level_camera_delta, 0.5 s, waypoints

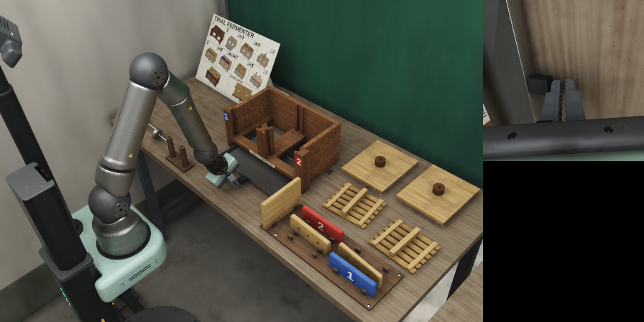R -132 1219 1262, 32 91 27, -68 42 -60, 4. Base. Camera 1234, -6 66 75, 100 9 0

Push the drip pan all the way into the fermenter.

R530500527500500500503 B500500500
